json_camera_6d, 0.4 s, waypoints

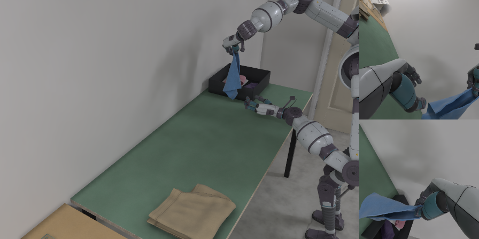R 333 -412 1936, 36 33 87, -86 -23 45, 0, tips 23 51 154, 32 65 155, 8 62 156. L 426 -120 1851, -43 -52 74, 90 -24 35, 45, tips 21 -26 153, 30 -90 154, 6 -91 154. Base. Camera 1905, -2 -85 -52
{"right": {"position": [0.333, -0.412, 1.936], "rotation": [-0.349, 0.915, -0.201, -0.863, -0.231, 0.449], "gripper": 0.000, "thumb": [0.023, 0.051, 0.154], "index": [0.032, 0.065, 0.155], "middle": [0.008, 0.062, 0.156]}, "left": {"position": [0.426, -0.120, 1.851], "rotation": [0.004, -0.821, -0.570, 0.904, -0.241, 0.353], "gripper": 0.045, "thumb": [0.021, -0.026, 0.153], "index": [0.030, -0.090, 0.154], "middle": [0.006, -0.091, 0.154]}, "base": [0.000, 0.000, 0.000]}

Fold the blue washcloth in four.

{"right": {"position": [0.335, -0.410, 1.937], "rotation": [-0.317, 0.937, -0.145, -0.880, -0.234, 0.414], "gripper": 0.000, "thumb": [0.026, 0.090, 0.135], "index": [0.028, 0.040, 0.143], "middle": [0.007, 0.048, 0.147]}, "left": {"position": [0.426, -0.120, 1.851], "rotation": [0.003, -0.822, -0.570, 0.904, -0.242, 0.353], "gripper": 0.044, "thumb": [0.021, -0.025, 0.153], "index": [0.030, -0.090, 0.154], "middle": [0.006, -0.091, 0.154]}, "base": [0.000, 0.000, 0.000]}
